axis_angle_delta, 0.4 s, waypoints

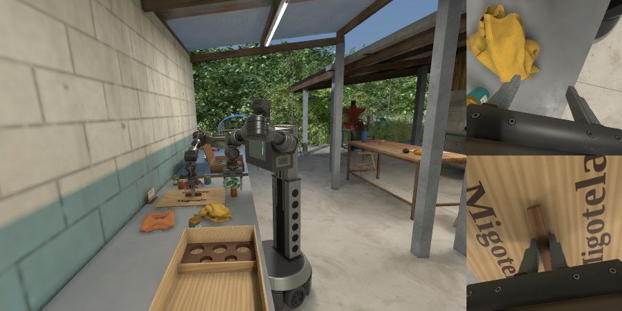R 554 -222 28, 0 0 -100, -44 -90 0, 18. L 419 195 172, 1 -1 -100, -90 44 -1, 78. Base. Camera 930 1303 602, -42 -89 -19, -90 43 -5

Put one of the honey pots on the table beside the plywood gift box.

right position: 0.0 0.0 0.0; gripper: 0.0
left position: -1.5 -3.5 -0.4
base: 0.0 0.0 0.0
